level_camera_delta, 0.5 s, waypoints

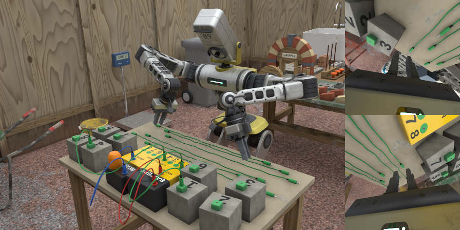R -97 569 1436, -35 90 25, -85 -20 -48, 20. L 232 565 1056, 25 90 -36, 46 21 86, 20. Base. Camera 724, -2 35 94, 100 5 0

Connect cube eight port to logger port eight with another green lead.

R469591551548473509500 L547595520493530450500 B500500500
